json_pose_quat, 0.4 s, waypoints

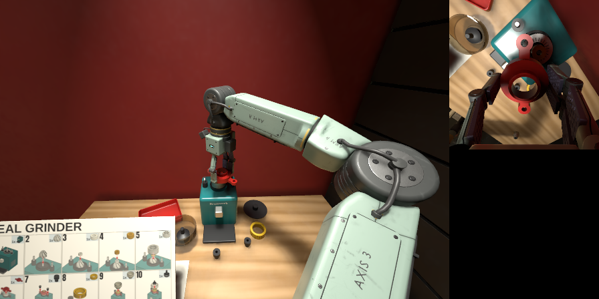R 668 189 243, 1 0 -100, 95 -32 1, 64. Base. Camera 242 30 577, 83 29 -47, 33 -94 0
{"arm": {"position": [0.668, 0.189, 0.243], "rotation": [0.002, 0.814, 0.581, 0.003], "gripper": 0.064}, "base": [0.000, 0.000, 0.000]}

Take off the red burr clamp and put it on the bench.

{"arm": {"position": [0.602, 0.135, 0.233], "rotation": [-0.001, 0.984, 0.179, 0.002], "gripper": 0.057}}
